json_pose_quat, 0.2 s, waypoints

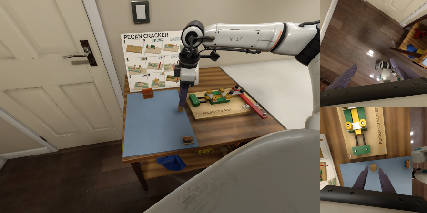R 436 -319 81, 0 0 -100, -81 59 0, 40. L 347 349 190, 0 0 -100, 33 -94 0, 128. Base. Head -29 46. Camera 140 -40 445, 61 -34 -72, -49 -87 0
{"right": {"position": [0.436, -0.319, 0.081], "rotation": [0.002, 0.451, -0.892, 0.000], "gripper": 0.040}, "left": {"position": [0.347, 0.349, 0.190], "rotation": [0.001, 0.985, 0.170, 0.001], "gripper": 0.128}, "base": [0.000, 0.000, 0.000], "head": [-0.515, 0.801]}

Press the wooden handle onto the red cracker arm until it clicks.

{"right": {"position": [0.435, -0.319, 0.079], "rotation": [0.001, 0.452, -0.892, -0.001]}}
